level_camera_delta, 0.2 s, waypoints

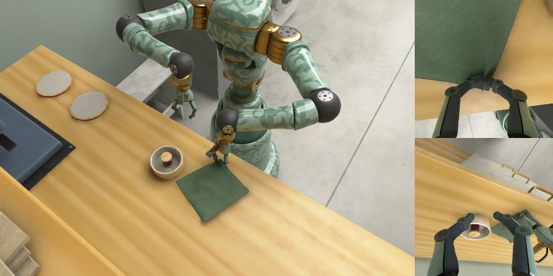R -110 750 593, -5 97 -26, 98 0 -19, 24, tips 0 -18 96, 0 17 97. L -12 835 472, -19 97 -18, -68 0 73, 0, tips 0 7 94, 0 -4 93. Camera 845, -5 83 56, 100 5 0

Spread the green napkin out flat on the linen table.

R500499500500500501499t500499500i500500500 L500502500t500491497i500512494
